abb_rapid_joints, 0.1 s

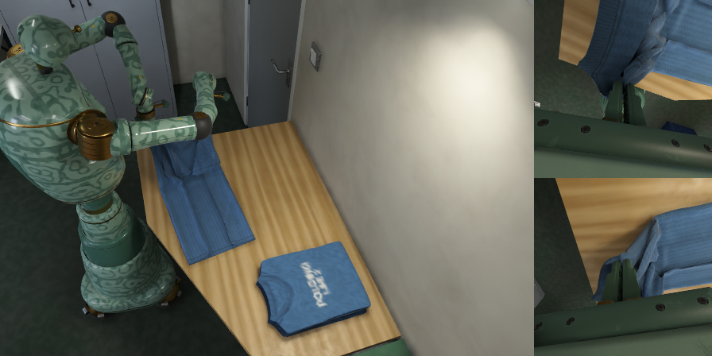R joints 78 18 -89 73 109 -100 104, 512 -91 223, -1 1 -100, -31 -95 0, 3. L joints 102 1 -121 112 106 -67 112, 288 -18 222, 0 0 -100, -28 -96 0, 4. Torso joints 487. Base. Camera -190 -1143 1381, 46 44 -77, 74 -67 5
T_ROB_R: MoveAbsJ [77.6,18.1,-88.9,73.2,109.0,-99.6,104.3], vmax, fine, tool0;
T_ROB_R: g_MoveTo 2.7;
T_ROB_L: MoveAbsJ [101.8,0.6,-121.3,112.3,106.2,-67.3,111.7], vmax, fine, tool0;
T_ROB_L: g_MoveTo 4.4;
Set_torso [486.7];
Set_base [0.0,0.0,0.0];

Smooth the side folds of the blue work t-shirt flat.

T_ROB_R: MoveAbsJ [77.9,18.7,-88.7,74.6,108.8,-99.9,105.1], vmax, fine, tool0;
T_ROB_R: g_MoveTo 5.5;
T_ROB_L: MoveAbsJ [103.1,0.2,-122.0,113.0,105.9,-66.1,112.1], vmax, fine, tool0;
T_ROB_L: g_MoveTo 0.0;
Set_torso [465.3];
Set_base [0.1,0.2,0.0];
